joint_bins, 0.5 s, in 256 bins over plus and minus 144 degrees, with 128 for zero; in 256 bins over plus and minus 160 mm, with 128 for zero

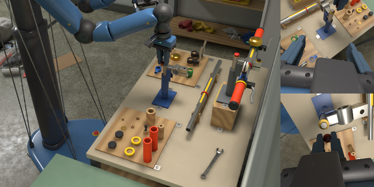R joints -19 32 81 2 -111 -63, 587 -33 219, 3 4 -100, 99 -13 2, 18. L joints 7 -6 136 35 -94 -36, 464 131 304, 53 -52 -67, -69 -72 0, 94. Torso joints 834. Base. Camera 1016 -1218 1088, -32 70 -64, 91 40 -1

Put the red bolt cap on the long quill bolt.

126 131 123 127 128 124 1 128 128 128 128 128 128 255 128 128 128 128
